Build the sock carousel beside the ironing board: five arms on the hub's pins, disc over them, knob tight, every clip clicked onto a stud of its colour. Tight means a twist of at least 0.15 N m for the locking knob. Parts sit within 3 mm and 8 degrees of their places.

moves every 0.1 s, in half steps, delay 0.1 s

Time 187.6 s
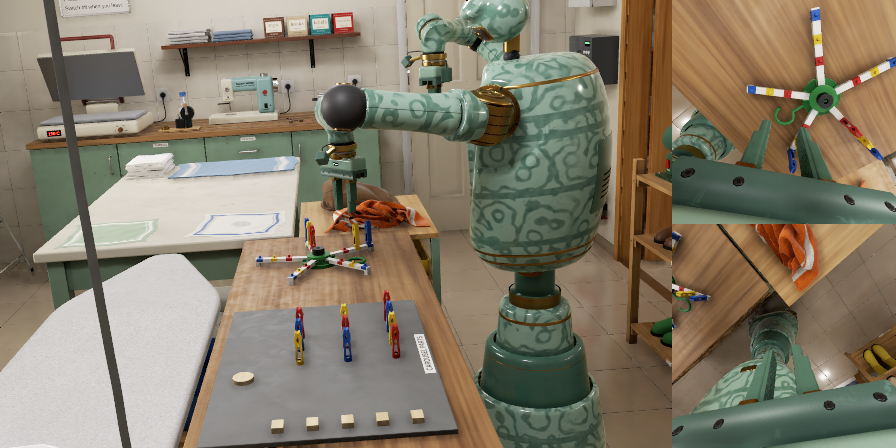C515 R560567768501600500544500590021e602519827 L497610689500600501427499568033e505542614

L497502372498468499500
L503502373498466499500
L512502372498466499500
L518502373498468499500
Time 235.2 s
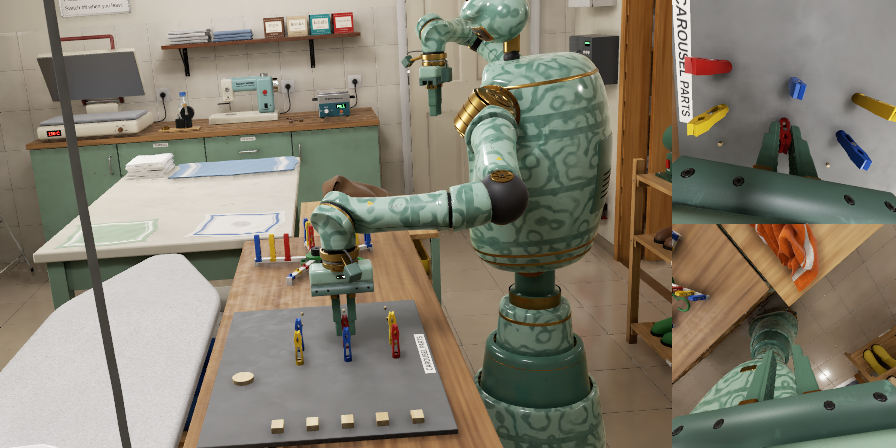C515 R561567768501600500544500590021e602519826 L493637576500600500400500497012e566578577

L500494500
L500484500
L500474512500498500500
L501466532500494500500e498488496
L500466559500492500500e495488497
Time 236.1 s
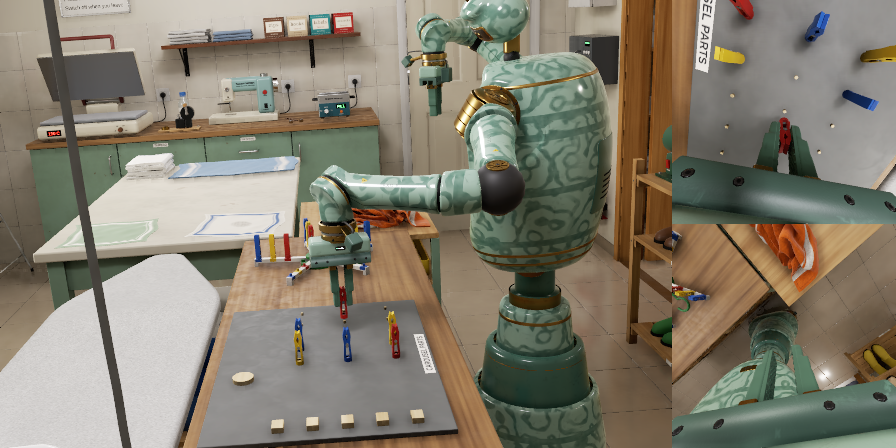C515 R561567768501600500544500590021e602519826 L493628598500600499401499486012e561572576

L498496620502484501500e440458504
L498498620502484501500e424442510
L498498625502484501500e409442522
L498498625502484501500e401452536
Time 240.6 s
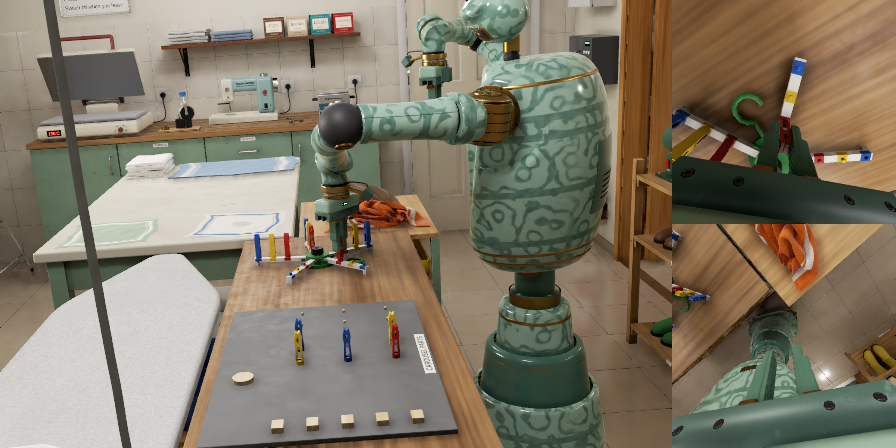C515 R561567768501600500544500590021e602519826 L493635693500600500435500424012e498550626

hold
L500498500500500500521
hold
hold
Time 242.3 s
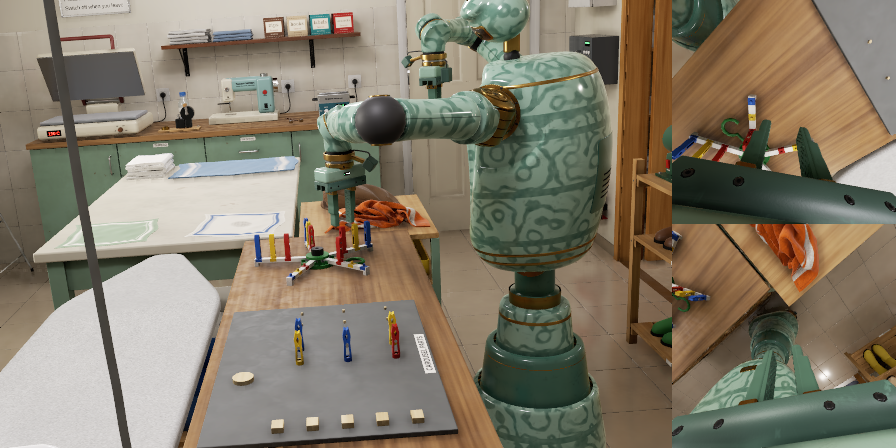C515 R561567768501600500544500590021e602519827 L497610660499600501420500440033e524549589

L523502372498526499500
L525502373498526499500e622578443
L525502373497526498500e618576462
L524502375497526498500e610566478
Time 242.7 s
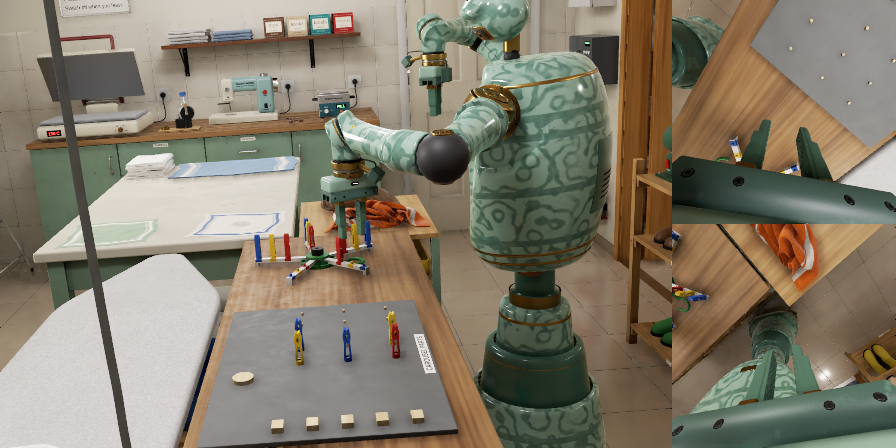C515 R561567768501600500544500590021e602519827 L501610633499600502410500457033e551566577

L527504374497526498500e606552487
L529504374497526498500e595542497
L529506374497526498500e585528500
L529512374498526499500e576518504
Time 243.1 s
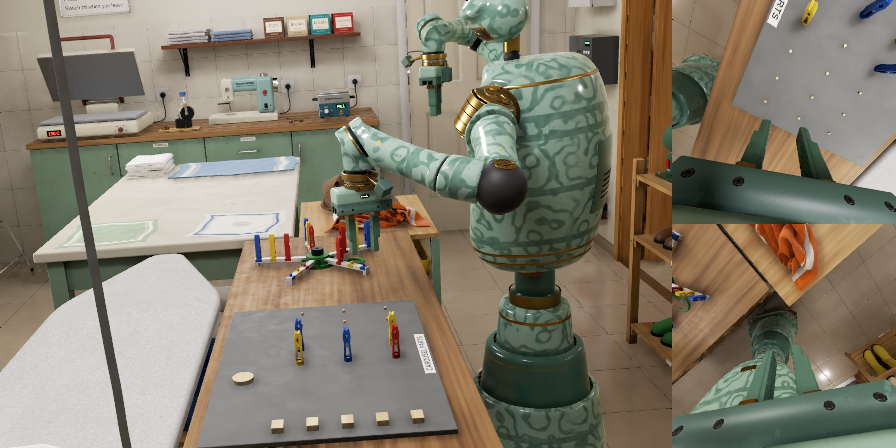C515 R561567768501600500544500590021e602519827 L507610607500600501403500476033e572576576

L531522379498524499500e564518508
L530532391498522499500e553520510
L525544414497518501500e537522512
L518552443496512500500e526522512
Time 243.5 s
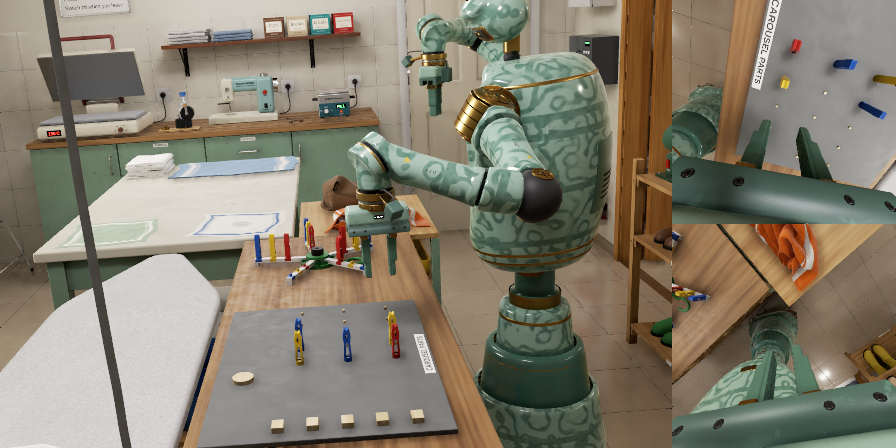C515 R561567768501600500544500590021e602519826 L513616583500600502400500493033e584580578

L511548469497506498500e511526512
L505534484e505524510
L502520494499502502500e505516508
Le505506503
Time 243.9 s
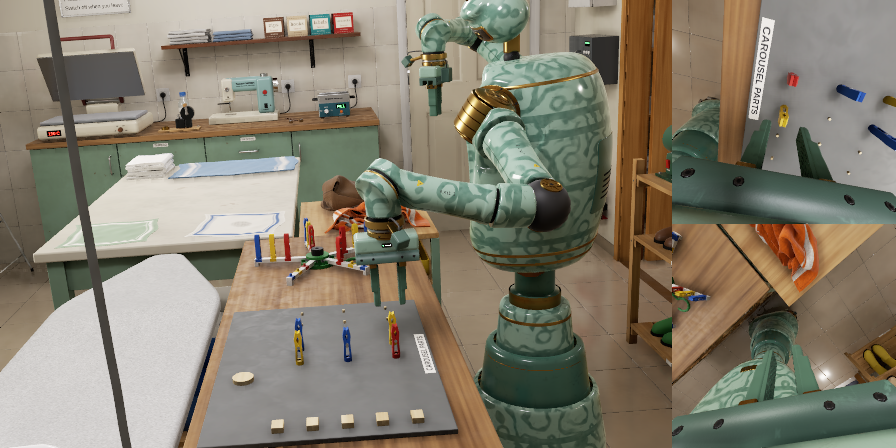C515 R560567768501600500544500590021e602519826 L514625576500600500400500498033e585585580

hold
hold
L503510499498498499500
L503524499e503504502
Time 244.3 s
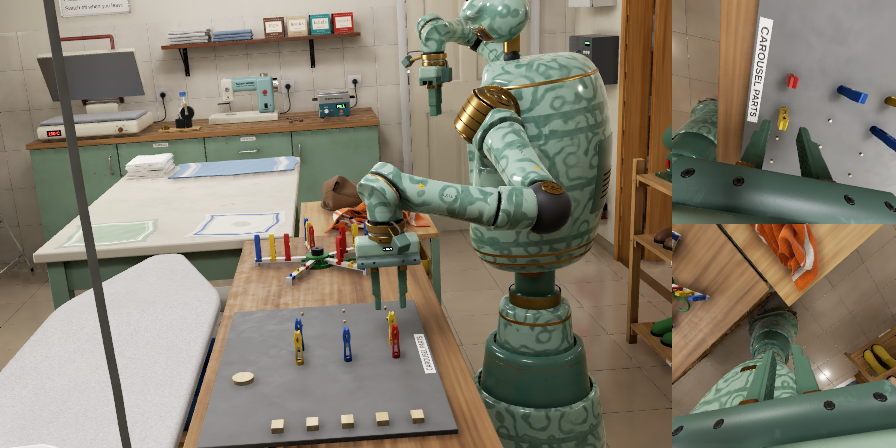C515 R561567768501600500544500590021e602519826 L514626576500600500400500498033e586585581

L501536498500498500500e505506503
L501544498e507506504
L502538501e505504503
L502526501e503502502
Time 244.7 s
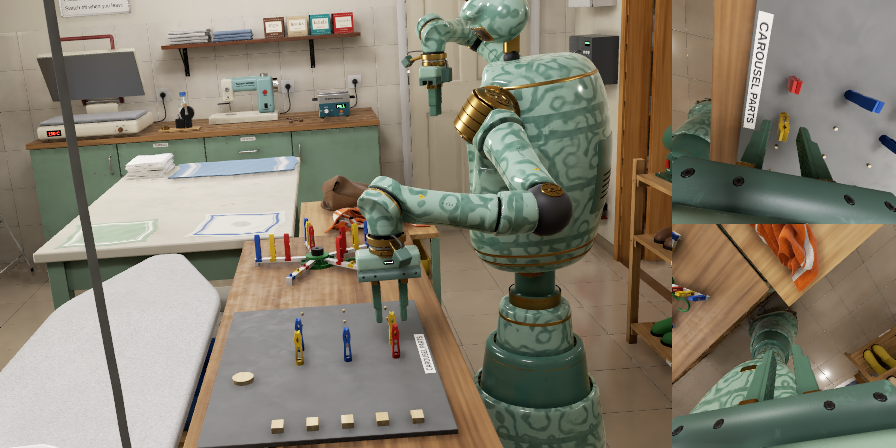C515 R561567768501600500544500590021e602519826 L514634576500600500400500497033e587586581

L503512499
hold
L500500500
hold
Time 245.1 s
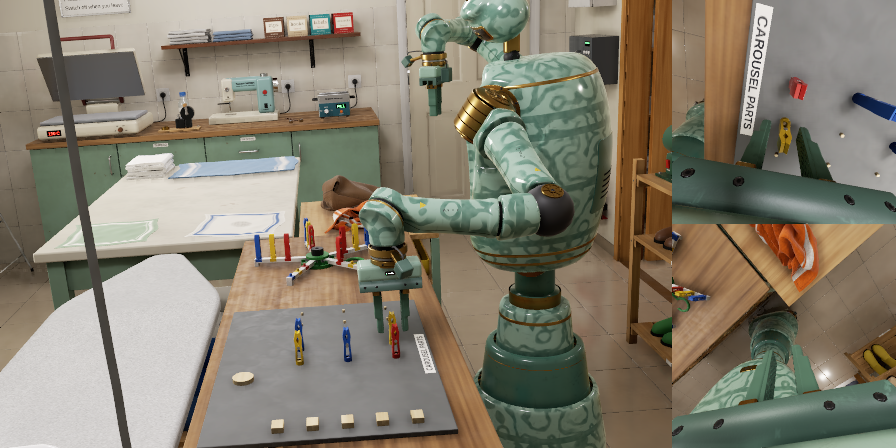C515 R561567768501600500544500590021e602519826 L515637576500600500400500497033e587587581

hold
L500498500
L500498500500500500467
hold
hold
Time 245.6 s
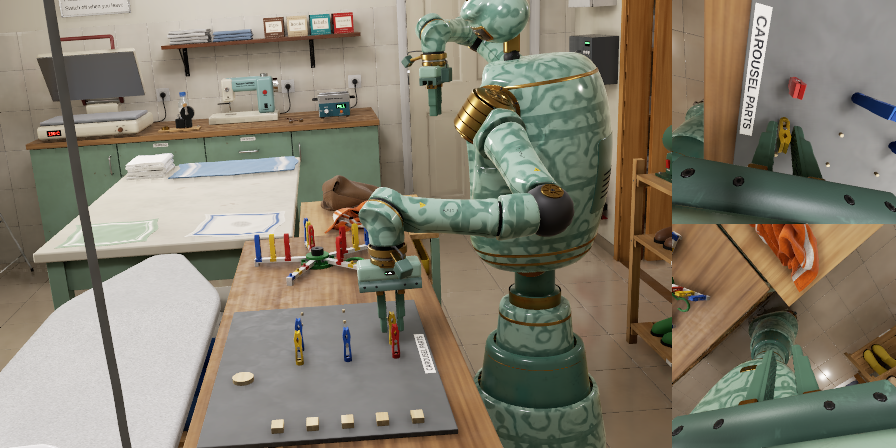C515 R561567768501600500544500590021e602519826 L514636576500600500400500497012e587587581

hold
L500494500
L500486500
L499476509500498500500
L494468527500496500500
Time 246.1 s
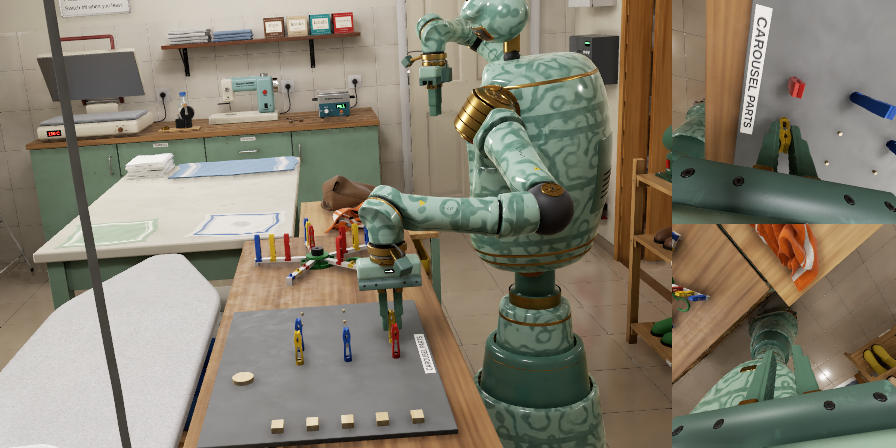C515 R561567768501600500544500590021e602519826 L514634576500600500400500497012e587584580

L485466552500492500500e483474486
L479474580500488500500e469472485
L476484599500486500500e458470484
L474490610500484500500e445472486
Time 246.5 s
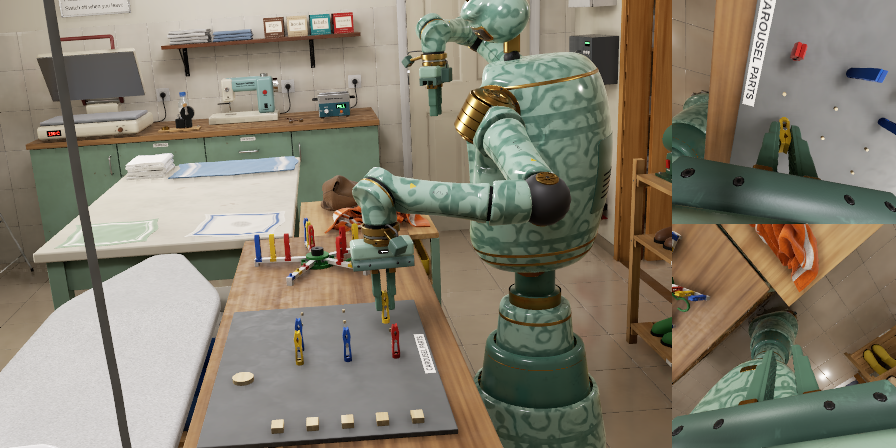C515 R561567768501600500544500590021e602519826 L511628590500600499401500489012e581578577

L474494614502484501500e434472488
L475498615502484501500e419470493
L479498617502484501500e405466500
L480496616502484501500e394446505
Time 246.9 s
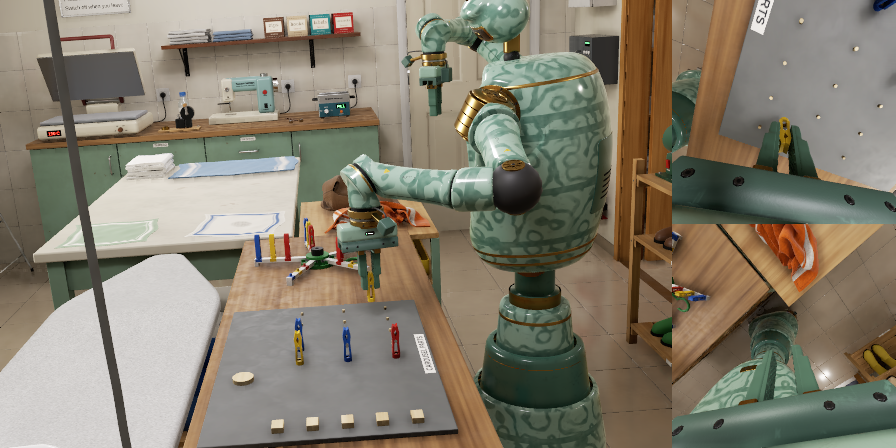C515 R561567768501600500544500590021e602519826 L506628615500600499403500477012e564571575

L480496616502482501500e380430515
L482500617502484501500e372432532
L485500619502484501500
L487498623503484502500
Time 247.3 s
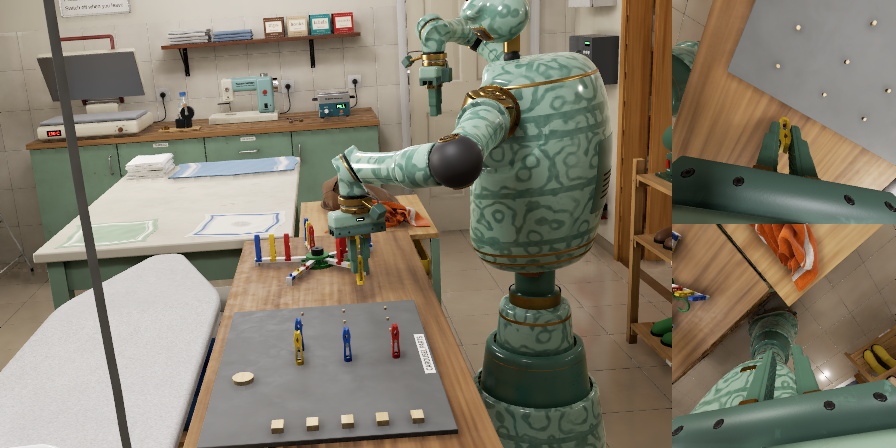C515 R561567768501600500544500590021e602519826 L502628640500600499406500465012e536557582

L489498619503484502500
L491498621502484501500
L492500616502484501500
L495502607503484499500
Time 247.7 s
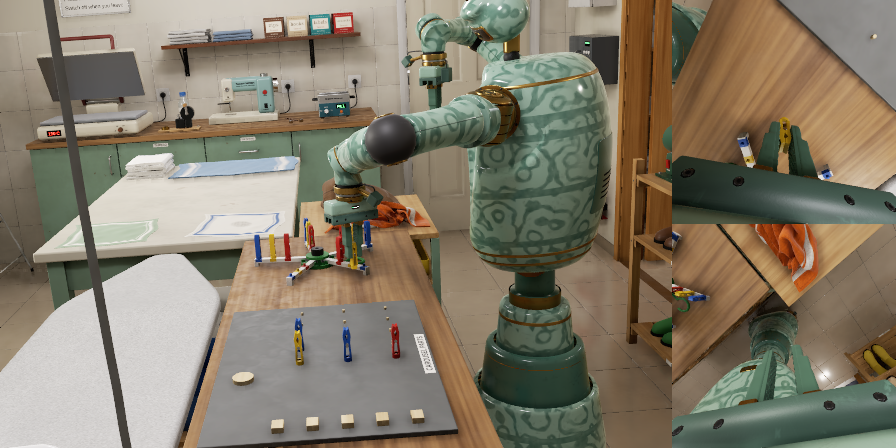C515 R561567768501600500544500590021e602519826 L500628666500600499411499454012e512551601

L497502593504488500500
L497502574503490502500e460488569
L498506551e474492552
L498508529502496501500
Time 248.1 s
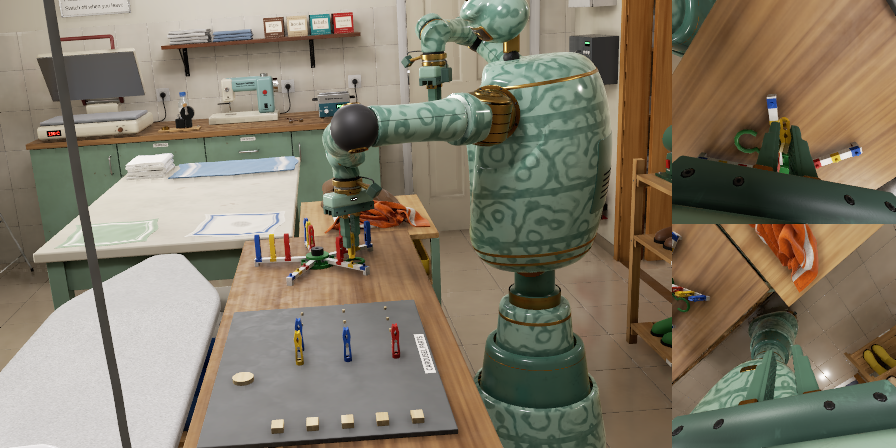C515 R561567768501600500544500590021e602519826 L500629684500600499416500446012e502548617

L499506513
hold
L500500500
hold
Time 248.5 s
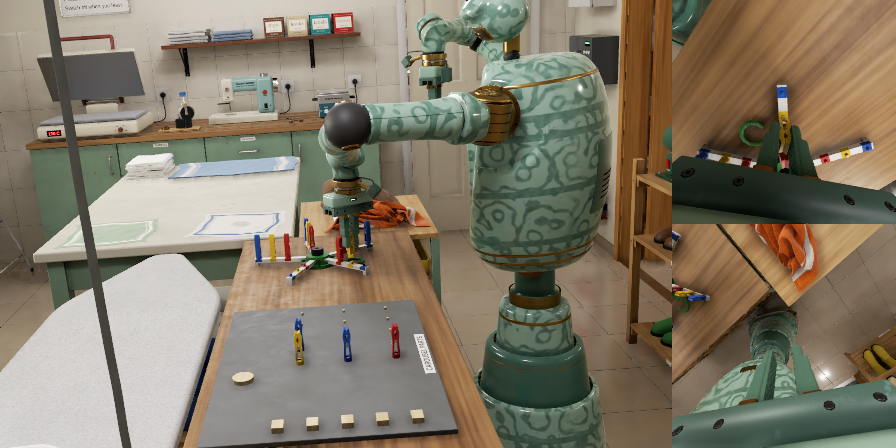C515 R561567768501600500544500590021e602519826 L500630687500600500416500445012e501549619

hold
L502506501
L503512499
L503512499
L500510500499496502500
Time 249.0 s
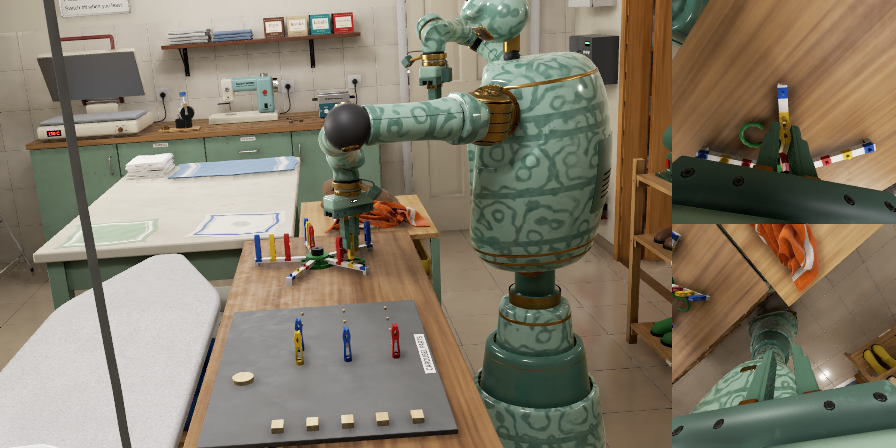C515 R561567768501600500544500590021e602519826 L500632687500600500416500445012e501550619

L500508500499484502500
L501508498500472500500
L500508500502464501500
L500508500502466501500
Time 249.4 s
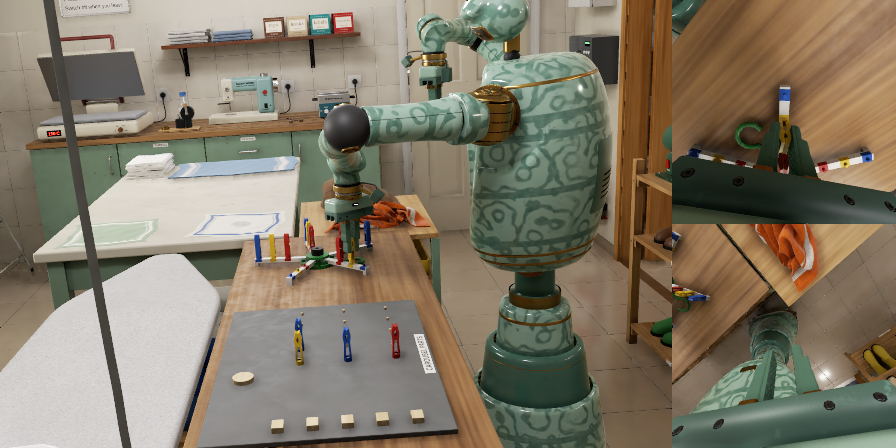C515 R561567768501600500544500590021e602519826 L500634687500600500425500433012e501550620

L500510500500480500500
L500516500
L501522498500498500500
L498524499
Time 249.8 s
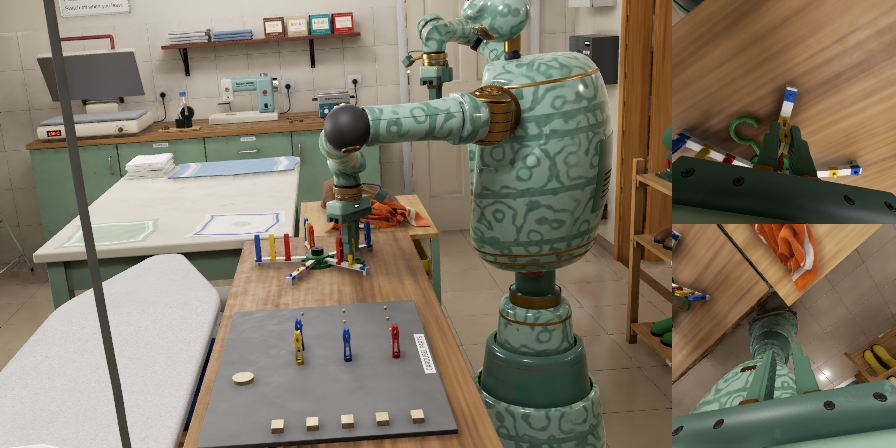C515 R561567768501600500544500590021e602519826 L500634687500600499435499424012e500550620

L499526497
L499524497
L499516497
L501506498
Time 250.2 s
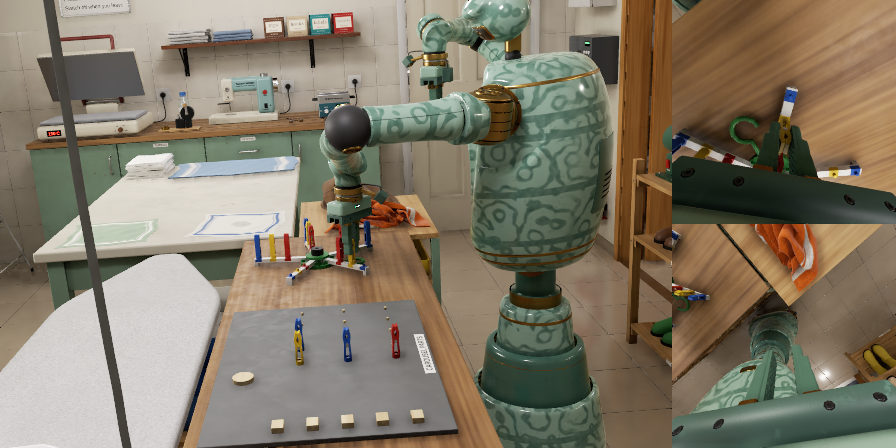C515 R561567768501600500544500590021e602519826 L500635687499600500435499424012e500551620

L501498498
L501492498
hold
L500494500
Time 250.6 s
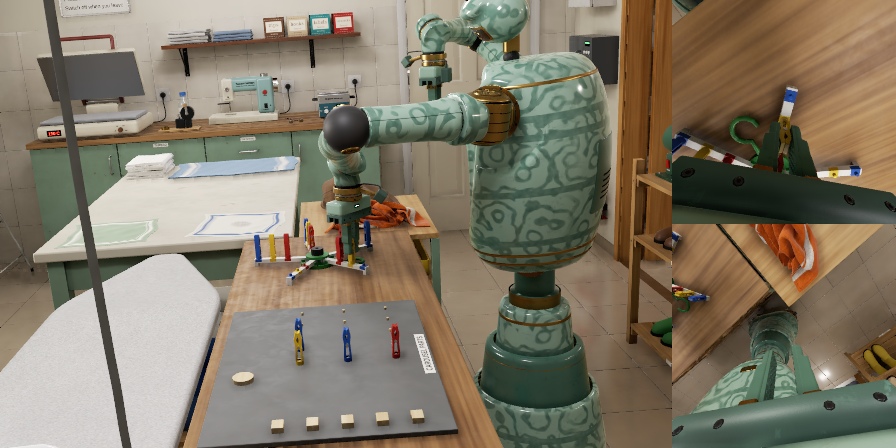C515 R560567768501600500544500590021e602519826 L500634687500600500435500424012e501550620

hold
hold
L500502500
L500506500
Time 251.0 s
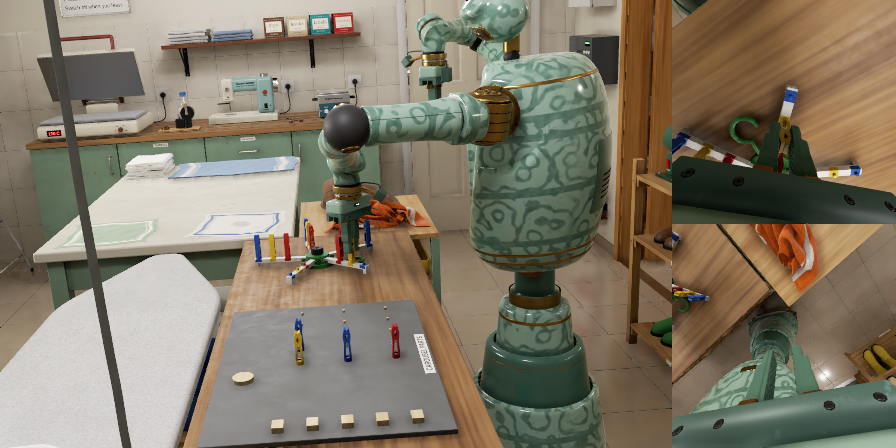C515 R560567768501600500544500590021e602519826 L500634687500600500435500424012e501550620

hold
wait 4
L501502498
hold
L501500498498500499500
